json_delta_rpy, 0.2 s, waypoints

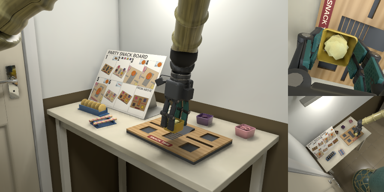R 680 -307 91, 1 12 -99, 99 -10 0, 55. Base. Camera -22 -773 417, 73 63 -27, 65 -76 0

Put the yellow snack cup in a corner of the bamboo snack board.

{"arm": {"position": {"x": -5.2, "y": -51.2, "z": -7.1}, "rotation": {"roll": -0.7, "pitch": 0.0, "yaw": -1.7}, "grip": 0.45}, "base": {"forward": -0.1, "left": 0.0, "turn_left": 0.0}}
